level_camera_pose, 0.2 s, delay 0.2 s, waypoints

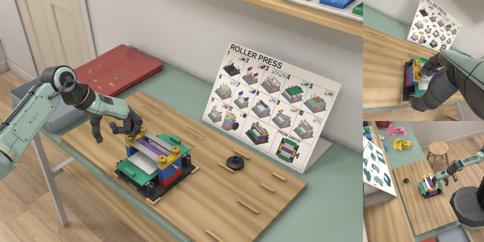R -228 792 939, -3 100 1, 95 3 32, 79, tips 20 7 149, 30 106 150, 8 105 150, -13 49 79. Base. Camera 965, -3 62 78, 100 4 0
R443698485497600501595503532079t500500500i500500500m500500500r500500500 B500500500

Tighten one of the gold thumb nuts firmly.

R449698481498600503579500561048t500516500i500482500m500482500
